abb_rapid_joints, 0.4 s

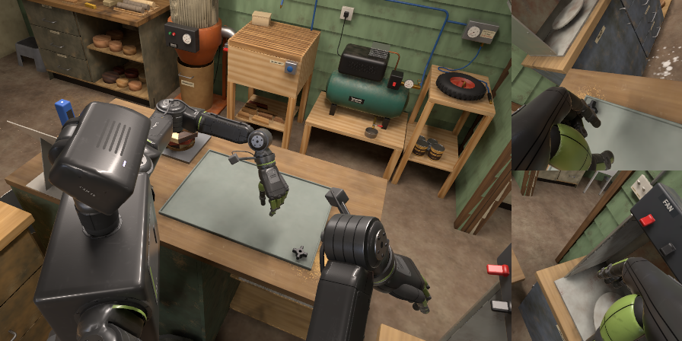R joints 114 46 -74 100 -98 98 -127, 491 -198 429, 0 0 -100, 100 0 0, 96, tips 15 -12 123, 21 106 124, 4 106 125, -13 107 122, -28 104 102. L joints 65 73 -70 105 109 -61 -47, 426 282 131, -1 -1 -100, -34 94 0, 21, tips 15 -22 125, 16 -72 126, 6 -43 74, -10 -40 67, -21 -39 60. Torso joints 472. Base. Camera 185 -458 991, 18 72 -67, 98 -19 7
T_ROB_R: MoveAbsJ [114.0,45.7,-74.2,100.2,-97.8,97.9,-127.3], vmax, fine, tool0;
T_ROB_R: g_MoveTo 96.0;
T_ROB_R: Set_thumb [14.9,-12.0,123.1];
T_ROB_R: Set_index [21.1,105.6,124.2];
T_ROB_R: Set_middle [3.9,106.3,125.3];
T_ROB_R: Set_ring [-12.5,106.7,121.6];
T_ROB_R: Set_little [-28.1,104.4,102.2];
T_ROB_L: MoveAbsJ [65.5,73.3,-70.5,104.9,109.0,-60.8,-47.2], vmax, fine, tool0;
T_ROB_L: g_MoveTo 20.7;
T_ROB_L: Set_thumb [15.2,-21.7,124.6];
T_ROB_L: Set_index [15.5,-71.8,125.8];
T_ROB_L: Set_middle [5.8,-43.1,74.2];
T_ROB_L: Set_ring [-10.0,-40.3,66.5];
T_ROB_L: Set_little [-21.4,-39.1,59.7];
Set_torso [472.0];
Set_base [0.0,0.0,0.0];

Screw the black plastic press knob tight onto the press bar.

T_ROB_R: MoveAbsJ [114.1,45.8,-74.1,100.4,-97.7,97.9,-127.2], vmax, fine, tool0;
T_ROB_L: MoveAbsJ [68.2,52.2,-74.6,89.7,104.0,-61.2,-49.4], vmax, fine, tool0;
T_ROB_L: g_MoveTo 21.1;
T_ROB_L: Set_thumb [15.3,-21.4,124.7];
T_ROB_L: Set_index [15.4,-72.0,125.8];
T_ROB_L: Set_middle [5.7,-43.1,74.3];
T_ROB_L: Set_ring [-10.1,-39.9,66.3];
T_ROB_L: Set_little [-20.6,-38.9,59.3];
